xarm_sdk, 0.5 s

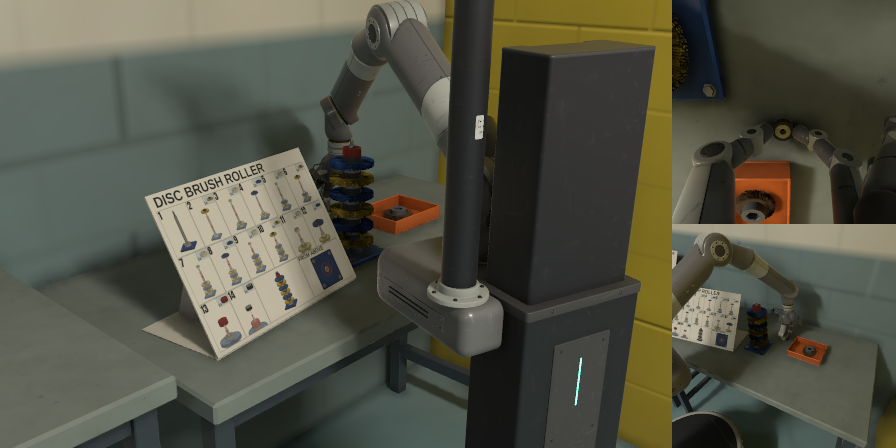R 700 -57 23, 0 0 -100, 97 26 0, 25, tips 0 -27 176, 30 125 157, 0 22 178, -30 125 157. Base. Camera -873 792 651, 83 -44 -34, -47 -88 0
arm.set_servo_cartesian([700.4, -57.3, 23.5, -180.0, 0.0, 104.8])
arm.set_gripper_position(141)
arm.move_thumb(0.0, -26.9, 175.7)
arm.move_index(30.3, 124.6, 156.8)
arm.move_middle(0.0, 21.8, 178.0)
arm.move_ring(-30.3, 124.7, 156.7)
base.move(0.0, 0.0, 0.0)

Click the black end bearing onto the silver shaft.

arm.set_servo_cartesian([700.4, -57.3, 30.0, -180.1, 0.0, 104.9])
arm.set_gripper_position(46)
arm.move_thumb(0.0, -20.1, 173.6)
arm.move_index(30.3, 112.3, 166.5)
arm.move_middle(0.0, 10.0, 173.9)
arm.move_ring(-30.3, 112.1, 166.6)
base.move(0.2, 0.0, 0.0)
